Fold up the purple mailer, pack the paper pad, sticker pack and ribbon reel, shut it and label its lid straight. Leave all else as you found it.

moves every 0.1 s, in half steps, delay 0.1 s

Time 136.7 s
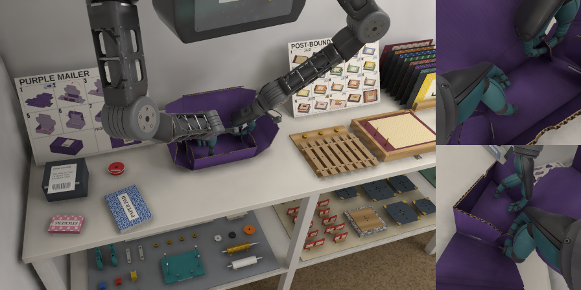C541 R526718516497597523401500488000t517535606i520549607m506546561r490543556e615606516 L497721499500600501522501402052t515486624i521420625m504420625r487419622e455623413

L498434487t503523499i501473498m500463498r500481500
L500400482503498499500t500524499m500472496r500477500
L500394470506498501500t498516498i499488499m500495499
L489400453508498502500i499498500m500506501r500492499e469456434
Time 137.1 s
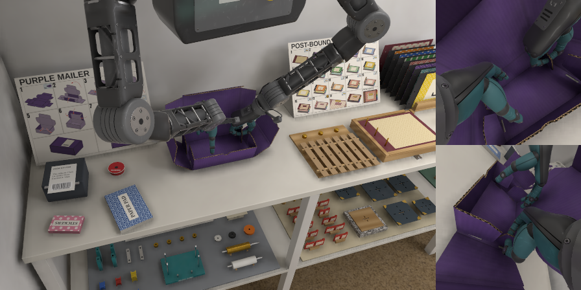C541 R527718516497597523401500488000t517535606i520549607m506546561r490543556e615606516 L496707496500600501522501403096t517509624i522394624m504384624r487398622e453620406

L474412443510496503500m500509502e454448433
L448430436513496505500m500505501
L430448436516496504500
R504518502 L412470440516496504500
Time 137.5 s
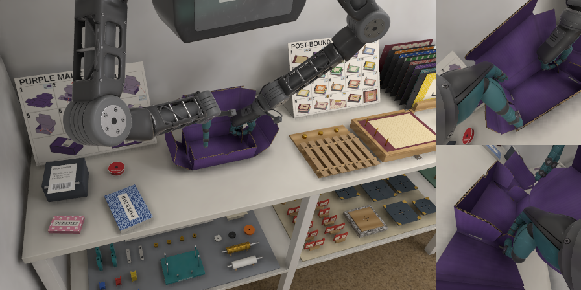C541 R527718516497597523401500488000t517535606i520549607m506546561r490543556e614606516 L489690484498599510524510404096t515513623i521396625m504393626r487393621e445609392

L404486442513496505500
L400498445513494505500
L400510449512494504500e419454491
L409536463507492504500
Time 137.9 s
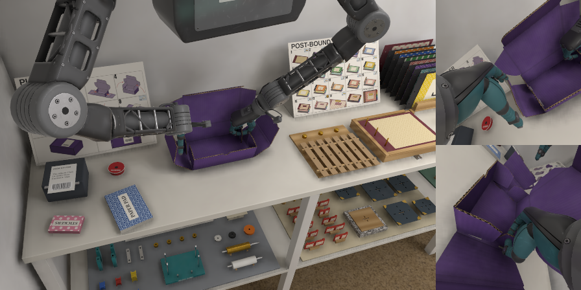C541 R527718516497597523401500488000t517535606i520549607m506546561r490543556e614606516 L467687472495598521527521406096t515513623i521396625m504393626r487393621e423594384

L420554480505492503500
L455540492504494502500
L481516497
hold
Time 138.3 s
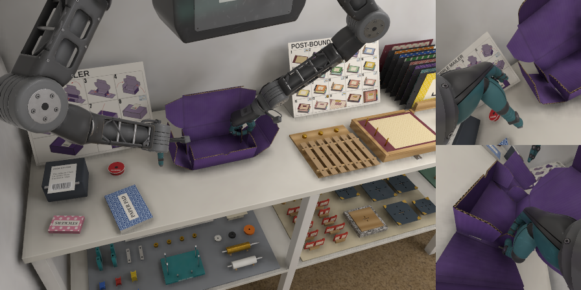C541 R526718516497597523401500488000t517535606i520549607m506546561r490543556e614606516 L456695470492597523531525408096t515513623i521396625m504393626r487393621e419594386

L500500500
hold
hold
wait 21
R506508501t502514492i503487491m500499502r500501499 L526516511498500499500
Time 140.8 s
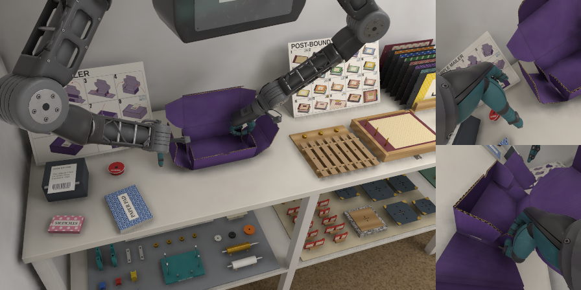C541 R526718516497597523401500488000t517535606i520549607m506546561r490543556e614606516 L456695470492597523531524408096t515513623i521396625m504393626r487393621e419594386

R506500501t502512493i503489492 L550532522495500497500
R506496501t501511494i502490493 L553532524491496495500
Rt501510495i502492494 L539522516492492498500
Rt501509495 L543512514501488503500
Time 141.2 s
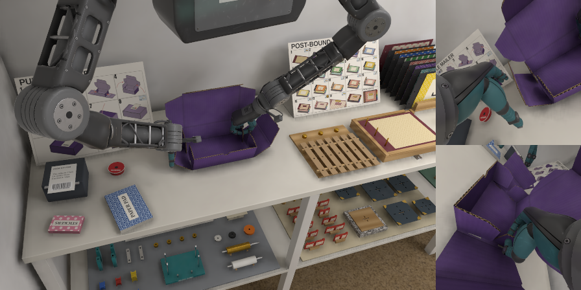C541 R527717516497597522401500488000t517535607i520549607m506546562r490544555e615606517 L464700473493598519533520408096t515513623i521396625m504393626r487393621e427600387

R501506498t501508496i501493495 L553508515512486507500
R501512498 L560506518519486508500
R501518498t501507496 L561508521515488506500
L555508520510494503500i500497499
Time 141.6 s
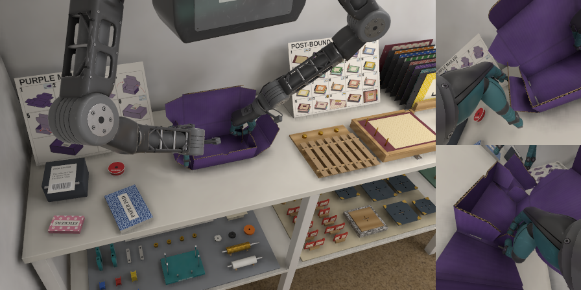C541 R527718516497597522401500488000t517535606i521548607m507546561r490544555e615606516 L475702477487596526541529414096t515513623i521396625m504393626r487393621e440606390

R503512504i500494496 L543506516505500503500
L522504509i501497499
L508502502500502500500
R503512504500500500500 L498502499500502500500
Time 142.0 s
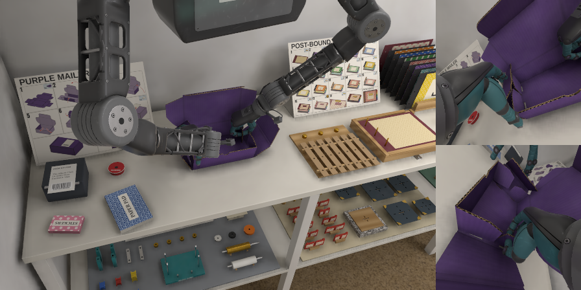C541 R527718516497597522401500488000t517535606i521548607m507546561r490544555e614606515 L483703480485594529541533415096t515512623i521393624m504393626r487393621e448610393

R503512504
hold
L500500500500502500500t500489502i500506502m500506500r500507500
L503502504504508502500t500483502i500513502m500512500r500513500
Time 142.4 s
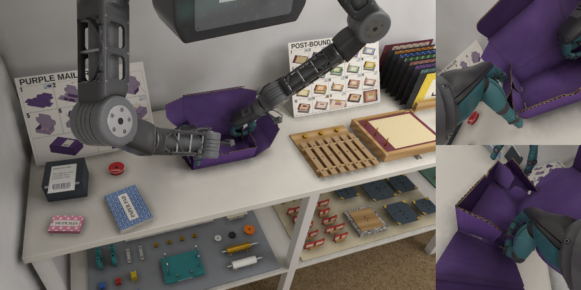C541 R527718516497597523401500488000t517535606i521548607m507546561r490544555e615606515 L483703480486594530541533415096t515512623i521393624m504394626r487393621e447610393

L502506508507514504500m500511500r500512500
L501508512507520504500t500501500i500513500m500511500r500512500
L498510512506522501500i500511500m500511500r500513500
L498510512504520500500i500512500m500512500r500512500
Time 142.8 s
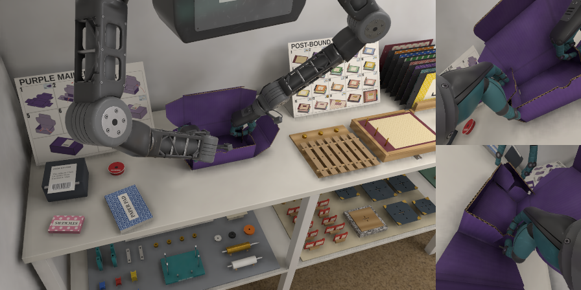C541 R527718516497597523401500488000t517535606i521548607m507546561r490544555e615606515 L483704482487593535530538412079t515501625i521407625m504408626r487409621e444612395

L500510513504516500500t500499500i500501500m500499500r500502500
L502510513502514501500t500492501i500500501m500497500
L502510508498510499500t500487501i500501500m500497499
R503508504 L502508505497506501500t501487501i500504500
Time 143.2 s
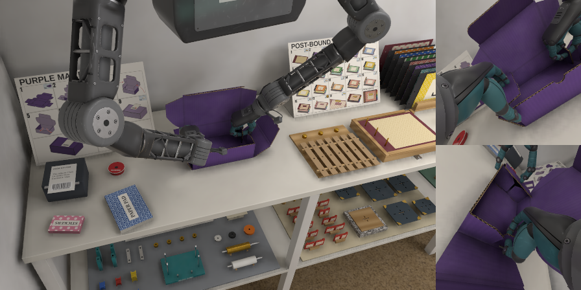C541 R527718516497597523401500488000t517535606i521548607m507546561r490544555e615606515 L484706484492592538520539410074t514500625i520412626m504411625r487414621e439613398

R503504504 L501506503496504503500t501491501m500501500
R501498503500500500500t501506497 L503506504494502506500t501495500m500502500r500503500
R500496500 L503506504491500509500t501495500i501503500m500503500
L504508505484498514500r500503500
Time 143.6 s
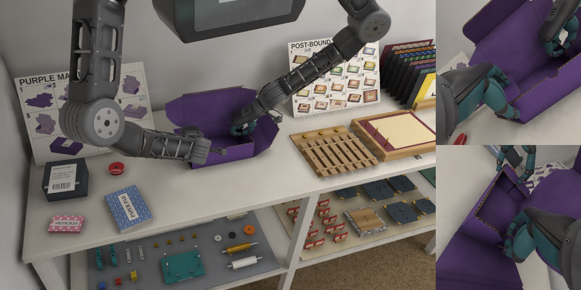C541 R527717516497597523401500488000t517535606i521548607m506546562r490544555e615606516 L484707485488593534516536408067t514496625i521415626m504412625r487416621e441613398

R501500498 L504508505480496517500t501495500i500503500m500503500r500503500
R501500498 L504510502484496512500m500504500
Lt501495500i501504500r500502500
L498512499t501495500m500504500r500502500
